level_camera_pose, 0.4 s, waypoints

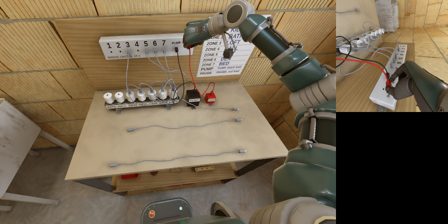R 91 270 585, -11 67 73, -99 0 -14, 3, tips 17 33 124, 17 56 126, 6 45 63, -10 43 56, -22 41 51. Base. Head -9 52. Camera 585, 0 79 61, 100 0 0
R523567396489567573401500486003t500500500i500500500m500500500r500500500l500500500 B500500500 E500500

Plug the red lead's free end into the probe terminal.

R523568397490567573401500486000t502514496i502485494
